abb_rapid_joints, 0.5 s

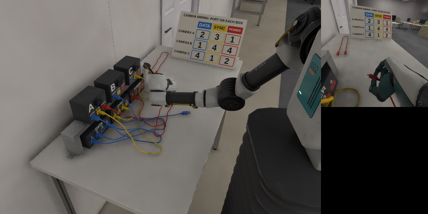R joints 22 20 56 -33 -86 141, 448 -570 42, 29 -43 -85, -72 -69 10, 2, tips 18 34 106, 18 57 108, 7 45 63, -10 43 56, -22 42 51. Torso joints 452. Base. Camera 356 435 722, 8 -78 -62, -99 -11 1
MoveAbsJ [22.1,20.3,56.2,-32.8,-85.9,141.2], vmax, fine, tool0;
g_MoveTo 2.2;
Set_thumb [17.8,34.1,106.2];
Set_index [18.4,57.0,108.2];
Set_middle [6.6,45.5,62.6];
Set_ring [-10.0,42.9,55.8];
Set_little [-22.2,41.6,50.7];
Set_torso [451.9];
Set_base [0.0,0.0,0.0];

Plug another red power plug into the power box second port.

MoveAbsJ [7.6,24.9,71.8,-31.8,-76.1,132.2], vmax, fine, tool0;
g_MoveTo 0.0;
Set_thumb [18.5,38.7,104.3];
Set_index [19.3,52.0,105.3];
Set_middle [6.6,45.5,62.5];
Set_ring [-10.0,43.1,55.7];
Set_little [-21.9,41.6,50.6];
